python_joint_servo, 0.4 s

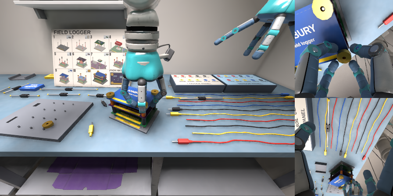R joints 76 70 -66 98 -77 86 78, 473 -300 205, -2 15 -99, -82 56 10, 116, tips 0 -65 123, 96 0 109, 0 65 123, -96 0 109. L joints 97 25 -94 101 -86 68 2, 369 11 103, 0 1 -100, -2 -100 -1, 31, tips 0 22 123, 22 0 123, 0 -22 123, -22 0 123. Torso joints 497. Base. Head 0 34. Camera 165 0 258, 82 0 -57, 0 -100 0
right.servo_j([1.328, 1.223, -1.158, 1.708, -1.352, 1.498, 1.367])
right.gripper.move(0.116)
right.move_thumb(0.000, -0.065, 0.123)
right.move_index(0.096, 0.000, 0.109)
right.move_middle(0.000, 0.065, 0.123)
right.move_ring(-0.096, 0.000, 0.109)
left.servo_j([1.697, 0.439, -1.649, 1.771, -1.493, 1.195, 0.039])
left.gripper.move(0.031)
left.move_thumb(0.000, 0.022, 0.123)
left.move_index(0.022, 0.000, 0.123)
left.move_middle(0.000, -0.022, 0.123)
left.move_ring(-0.022, 0.000, 0.123)
torso.move(0.497)
base.move(0.000, 0.000, 0.000)
head.move(0.002, 0.600)

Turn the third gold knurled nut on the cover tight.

right.servo_j([1.317, 1.220, -1.162, 1.708, -1.360, 1.487, 1.366])
right.move_index(0.096, 0.000, 0.108)
right.move_middle(0.000, 0.064, 0.123)
right.move_ring(-0.096, 0.000, 0.108)
left.servo_j([1.705, 0.431, -1.677, 1.765, -1.488, 1.168, 0.939])
left.move_ring(-0.021, 0.000, 0.123)
torso.move(0.503)
